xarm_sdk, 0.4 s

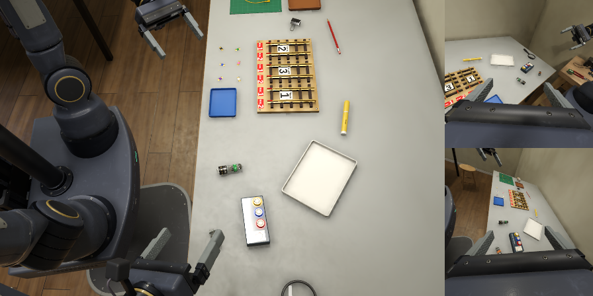R 356 -264 298, 47 77 -44, 86 -27 44, 110. L 372 229 283, 44 -79 -43, -81 -56 18, 110. Camera 450 -417 885, -2 48 -88, 99 -13 -9
right.set_servo_cartesian([355.7, -263.7, 298.5, 135.0, -51.8, 110.5])
right.set_gripper_position(850)
left.set_servo_cartesian([371.8, 229.4, 283.5, 157.7, -62.3, -35.6])
left.set_gripper_position(850)

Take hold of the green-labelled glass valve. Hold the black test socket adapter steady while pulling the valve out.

right.set_servo_cartesian([355.3, -260.2, 296.1, 137.0, -52.9, 108.0])
left.set_servo_cartesian([375.3, 224.7, 281.2, 158.7, -62.3, -38.5])
